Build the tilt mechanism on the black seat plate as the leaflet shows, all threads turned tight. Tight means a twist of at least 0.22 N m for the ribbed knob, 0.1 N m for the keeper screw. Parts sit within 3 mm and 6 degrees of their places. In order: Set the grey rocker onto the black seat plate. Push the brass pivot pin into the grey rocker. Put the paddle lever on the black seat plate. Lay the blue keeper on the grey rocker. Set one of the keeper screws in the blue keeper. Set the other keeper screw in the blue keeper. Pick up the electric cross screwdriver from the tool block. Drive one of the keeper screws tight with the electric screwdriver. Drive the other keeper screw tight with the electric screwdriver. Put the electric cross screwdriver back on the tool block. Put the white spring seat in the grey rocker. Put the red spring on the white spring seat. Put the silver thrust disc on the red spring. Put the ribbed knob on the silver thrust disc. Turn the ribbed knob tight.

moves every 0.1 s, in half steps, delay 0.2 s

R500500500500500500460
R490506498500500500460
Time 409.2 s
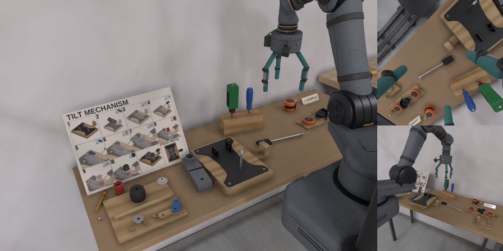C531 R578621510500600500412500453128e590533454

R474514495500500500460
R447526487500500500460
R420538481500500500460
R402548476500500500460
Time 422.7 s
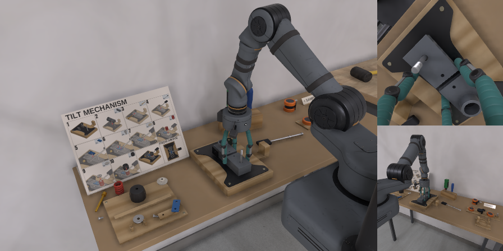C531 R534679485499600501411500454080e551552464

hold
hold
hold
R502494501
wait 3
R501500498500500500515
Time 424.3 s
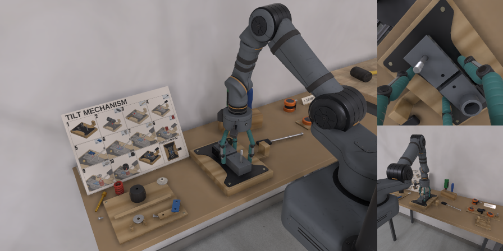C531 R535679485500600500411500454095e551552464

R535462436
R535474436
R526486452
R514494475
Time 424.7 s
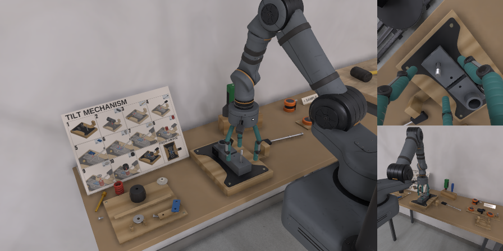C531 R539670476499600501411500454095e555543457

hold
hold
hold
hold
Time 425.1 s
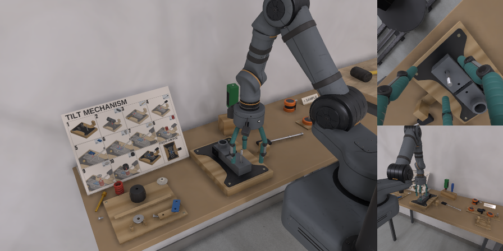C531 R542668472499600501411500454095e558540453

B500501500
B500508500
B500521500
B500536500
B500548500
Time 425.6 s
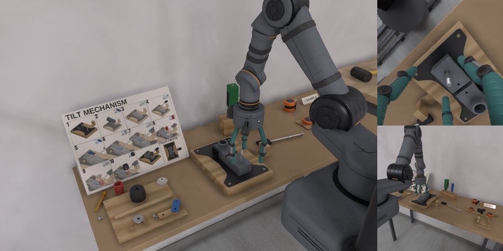C531 R541668471499600500411499454095e556540453

B500556500
B500559500
B500557500
B501550500
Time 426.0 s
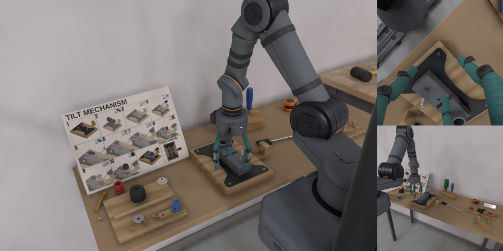C531 R524668462499600500411500454095e540540444

B501540500
R503502503500500500500 B500526500
B499511500
hold
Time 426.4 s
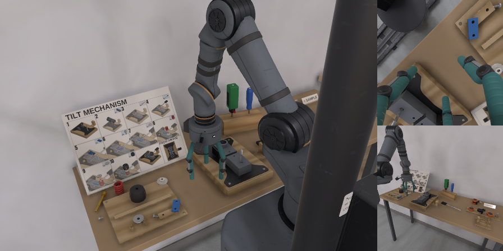C531 R504668452500600501411500454095e520540434

hold
hold
R496500499
hold
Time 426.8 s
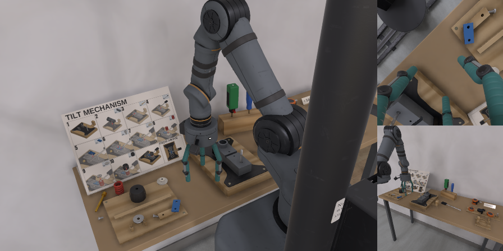C531 R503669451500600501411500454095e518540432

hold
hold
hold
hold
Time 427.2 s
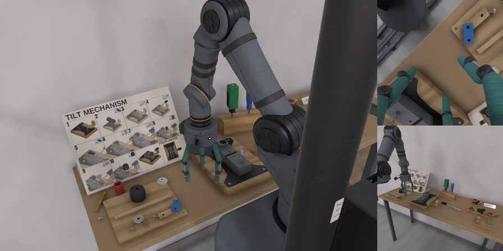C531 R502668450500600501411500454095e518540432

R478500501500486500460
R454500502503470499460
R419500504505450498460
R391500506505432498460
